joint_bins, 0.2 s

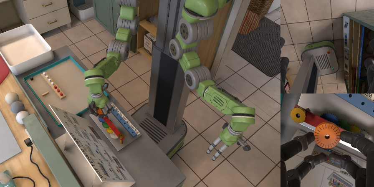R joints -26 4 58 53 115 153 32, 501 11 118, -1 -1 -100, -34 94 -1, 36, tips 18 -26 146, 18 26 147, -18 10 142, -18 -9 142. L joints 65 -23 83 53 118 150 -144, 246 556 124, 0 0 -100, 96 -29 0, 126, tips 18 74 147, 18 -74 147, -18 -74 147, -18 74 147. Torso joints 789. Base. Camera 905 618 1135, -48 -42 -77, -68 73 2

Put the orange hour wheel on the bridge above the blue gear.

128 129 121 131 132 123 133 43 128 128 128 128 128 128 128 128 128 128 128 128 128 129 127 128 128 128 128 255 128 128 128 128 128 128 128 128 128 128 128 128 128 128 128 128
